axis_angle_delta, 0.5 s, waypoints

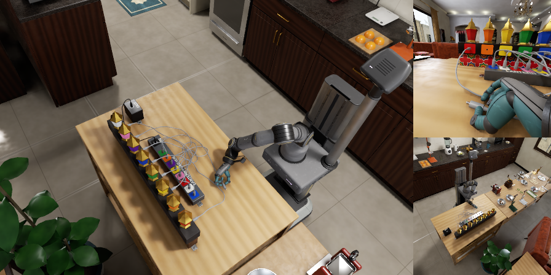R 483 -50 6, 23 65 -72, 97 -21 11, 7, tips 15 25 89, 15 53 90, 5 36 61. Base. Camera 1063 494 1444, -38 -47 -80, -82 57 5

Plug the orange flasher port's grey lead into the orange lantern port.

position: 0.1 0.0 -0.6; gripper: 0.9; thumb: 0.0 0.0 0.1; index: 0.0 0.0 0.2; middle: 0.0 0.0 0.2
base: 0.0 0.1 0.0
